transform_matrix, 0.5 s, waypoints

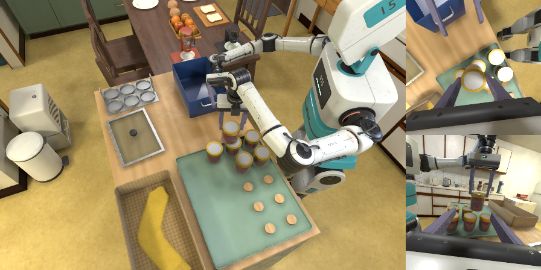R 509 -9 182, -25 96 -9, 97 25 0, 104. L 487 152 222, 0 -1 -100, -100 -7 0, 73. Base. Camera 553 795 1068, 4 -57 -82, -100 -8 0
right matrix: -0.024 0.968 -0.249 0.509 0.088 0.250 0.964 -0.009 0.996 0.001 -0.091 0.182; gripper: 0.104
left matrix: 0.071 -0.997 0.001 0.487 -0.997 -0.071 -0.007 0.152 0.008 -0.001 -1.000 0.222; gripper: 0.073
base: 0.000 0.000 0.000

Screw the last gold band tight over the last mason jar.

right matrix: -0.024 0.968 -0.249 0.509 0.088 0.250 0.964 -0.009 0.996 0.001 -0.092 0.182
left matrix: 0.783 -0.622 0.002 0.505 -0.622 -0.783 0.000 0.258 0.001 -0.001 -1.000 0.177; gripper: 0.064
